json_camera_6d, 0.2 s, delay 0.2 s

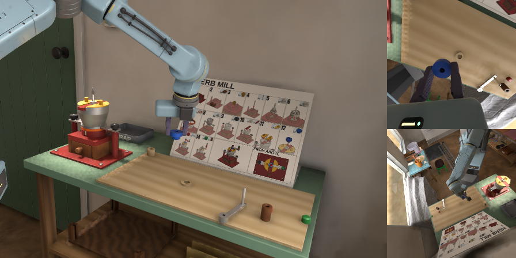R -30 5 876, -10 83 54, 99 3 14, 34. Base. Camera 429, 7 -95 -30
{"arm": {"position": [-0.030, 0.005, 0.876], "rotation": [-0.100, -0.550, 0.829, 0.990, 0.030, 0.139], "gripper": 0.034}, "base": [0.000, 0.000, 0.000]}

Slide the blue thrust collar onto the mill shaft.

{"arm": {"position": [-0.107, -0.056, 0.907], "rotation": [-0.228, -0.547, 0.805, 0.964, -0.012, 0.265], "gripper": 0.000}, "base": [0.000, 0.000, 0.000]}
